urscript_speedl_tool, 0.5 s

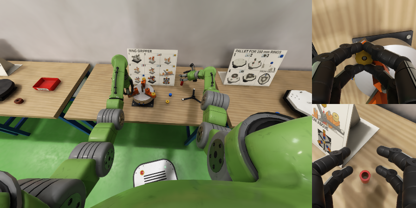R 237 622 714, -47 62 63, 80 0 60, 40, tips 18 -28 147, 18 28 147, -18 28 146, -18 -28 147. L -200 594 500, 0 100 0, 22 0 98, 0, tips 20 5 145, 18 -9 146, -18 -5 145, -18 6 145. Base. Camera 726, 0 83 56, 100 0 0

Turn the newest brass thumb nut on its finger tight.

speedl(in_tool([0.000, 0.000, 0.001, 0.00, 0.00, 0.00]), a=5) # right
rq_move(174) # right
set_thumb([0.000, 0.000, 0.000]) # right
set_index([0.000, 0.000, 0.000]) # right
set_middle([0.000, 0.000, 0.000]) # right
set_ring([0.000, 0.000, 0.000]) # right
speedl(in_tool([-0.001, 0.001, -0.004, 0.00, -0.01, -0.38]), a=5) # left
rq_move(211) # left
set_thumb([0.001, 0.022, 0.002]) # left
set_index([0.000, -0.025, 0.001]) # left
set_middle([0.000, -0.025, 0.002]) # left
set_ring([0.000, 0.025, 0.002]) # left
set_base([0.000, 0.000, 0.000])
